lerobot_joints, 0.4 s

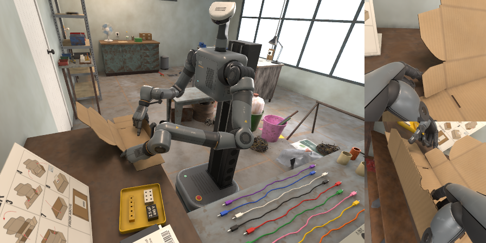R joints 10 27 -34 119 28 -73 3, 491 -64 13, -1 -1 -100, 72 69 -1, 72, tips 17 -13 122, 29 108 122, 6 44 75, -13 40 67. L joints 11 37 -14 103 61 -58 34, 584 183 33, -11 -66 -74, -99 2 13, 71, tips 17 13 122, 29 -105 124, 6 -44 75, -13 -40 67. Torso joints 653. Base. Camera 687 891 614, -38 -78 -49, -91 41 4
{"right_j1.pos": 10.5, "right_j2.pos": 27.2, "right_j3.pos": -34.3, "right_j4.pos": 118.8, "right_j5.pos": 27.7, "right_j6.pos": -72.6, "right_j7.pos": 3.4, "right_grip.pos": 76, "right_thumb_x.pos": 17.2, "right_thumb_y.pos": -12.8, "right_thumb_z.pos": 121.8, "right_index_x.pos": 29.3, "right_index_y.pos": 108.5, "right_index_z.pos": 122.4, "right_middle_x.pos": 5.6, "right_middle_y.pos": 44.0, "right_middle_z.pos": 75.0, "right_ring_x.pos": -13.1, "right_ring_y.pos": 40.1, "right_ring_z.pos": 67.0, "left_j1.pos": 11.3, "left_j2.pos": 37.1, "left_j3.pos": -14.2, "left_j4.pos": 102.8, "left_j5.pos": 60.5, "left_j6.pos": -58.2, "left_j7.pos": 34.4, "left_grip.pos": 74, "left_thumb_x.pos": 17.0, "left_thumb_y.pos": 12.5, "left_thumb_z.pos": 121.5, "left_index_x.pos": 29.0, "left_index_y.pos": -105.4, "left_index_z.pos": 123.7, "left_middle_x.pos": 5.6, "left_middle_y.pos": -43.9, "left_middle_z.pos": 75.1, "left_ring_x.pos": -13.1, "left_ring_y.pos": -40.3, "left_ring_z.pos": 66.8, "t1.pos": 653.3, "forward.pos": 0.0, "left.pos": 0.0, "turn_left.pos": 0.0}

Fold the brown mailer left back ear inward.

{"right_j1.pos": 11.2, "right_j2.pos": 27.1, "right_j3.pos": -34.5, "right_j4.pos": 117.4, "right_j5.pos": 29.0, "right_j6.pos": -73.2, "right_j7.pos": 2.8, "right_grip.pos": 75, "right_thumb_x.pos": 16.2, "right_thumb_y.pos": -12.8, "right_thumb_z.pos": 120.8, "right_index_x.pos": 30.0, "right_index_y.pos": 110.7, "right_index_z.pos": 120.5, "right_middle_x.pos": 5.6, "right_middle_y.pos": 43.8, "right_middle_z.pos": 75.6, "right_ring_x.pos": -13.0, "right_ring_y.pos": 40.1, "right_ring_z.pos": 66.9, "left_j1.pos": 16.2, "left_j2.pos": 42.7, "left_j3.pos": -15.1, "left_j4.pos": 104.6, "left_j5.pos": 71.3, "left_j6.pos": -69.5, "left_j7.pos": 18.1, "left_grip.pos": 73, "left_thumb_x.pos": 16.9, "left_thumb_y.pos": 12.6, "left_thumb_z.pos": 121.5, "left_index_x.pos": 28.8, "left_index_y.pos": -104.7, "left_index_z.pos": 124.2, "left_middle_x.pos": 5.6, "left_middle_y.pos": -43.6, "left_middle_z.pos": 75.9, "left_ring_x.pos": -13.0, "left_ring_y.pos": -40.3, "left_ring_z.pos": 66.7, "t1.pos": 652.6, "forward.pos": 0.0, "left.pos": 0.0, "turn_left.pos": 0.0}
